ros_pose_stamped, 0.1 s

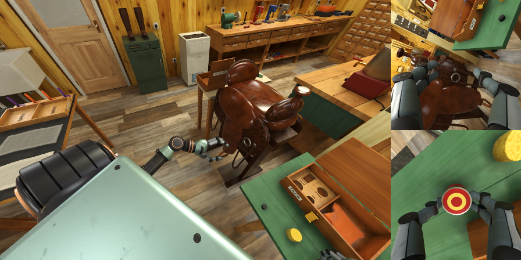R 327 -428 46, 1 1 -100, 88 47 1, 46, tips 0 -32 145, 12 32 146, -12 31 147. L 471 125 187, 56 -78 -29, -52 -6 -85, 67, tips 0 43 145, 12 -42 147, -12 -41 147. Base. Camera 115 43 756, 53 36 -77, 57 -82 0
right_pose: {position: {x: 0.3275, y: -0.4284, z: 0.0456}, orientation: {x: 0.512, y: 0.859, z: 0.006, w: 0.003}}
right_gripper: {position: 0.0464}
right_thumb: {thumb_x: 0.0000, thumb_y: -0.0319, thumb_z: 0.1451}
right_index: {index_x: 0.0115, index_y: 0.0322, index_z: 0.1463}
right_middle: {middle_x: -0.0115, middle_y: 0.0311, middle_z: 0.1465}
left_pose: {position: {x: 0.4707, y: 0.1245, z: 0.1866}, orientation: {x: -0.420, y: 0.686, z: -0.593, w: 0.044}}
left_gripper: {position: 0.0671}
left_thumb: {thumb_x: 0.0000, thumb_y: 0.0427, thumb_z: 0.1450}
left_index: {index_x: 0.0115, index_y: -0.0418, index_z: 0.1468}
left_middle: {middle_x: -0.0115, middle_y: -0.0413, middle_z: 0.1465}
base: {forward: 0.0000, left: 0.0000, turn_left: 0.000}

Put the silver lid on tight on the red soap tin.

right_pose: {position: {x: 0.3265, y: -0.4286, z: 0.0432}, orientation: {x: 0.513, y: 0.858, z: 0.005, w: 0.001}}
right_gripper: {position: 0.0318}
right_thumb: {thumb_x: 0.0000, thumb_y: -0.0186, thumb_z: 0.1420}
right_index: {index_x: 0.0115, index_y: 0.0213, index_z: 0.1442}
right_middle: {middle_x: -0.0115, middle_y: 0.0233, middle_z: 0.1460}
left_pose: {position: {x: 0.4711, y: 0.1242, z: 0.1865}, orientation: {x: -0.420, y: 0.686, z: -0.593, w: 0.044}}
left_gripper: {position: 0.0672}
left_thumb: {thumb_x: 0.0000, thumb_y: 0.0425, thumb_z: 0.1450}
left_index: {index_x: 0.0115, index_y: -0.0416, index_z: 0.1467}
left_middle: {middle_x: -0.0115, middle_y: -0.0414, middle_z: 0.1465}
